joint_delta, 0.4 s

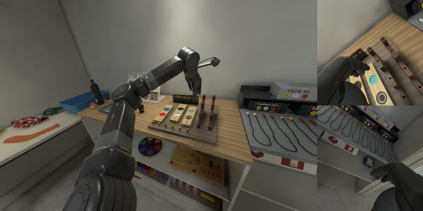R joints 138 78 -88 120 98 -84 31, 404 -303 234, 8 3 -100, 96 26 9, 96, tips 15 -12 123, 21 106 124, 4 106 125, -13 107 122, -28 104 102. L joints 126 61 -94 80 78 -89 46, 561 436 207, -4 -8 -100, -88 -47 7, 96, tips 15 12 123, 21 -106 124, 4 -106 125, -13 -107 122, -28 -104 102. Torso joints 208. Base. Head 57 23. Camera 110 78 443, 44 78 -45, 83 -54 -11

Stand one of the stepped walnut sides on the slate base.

R501500500500501499500500t500500500 L529452459493467506546500t500500500 B500500500
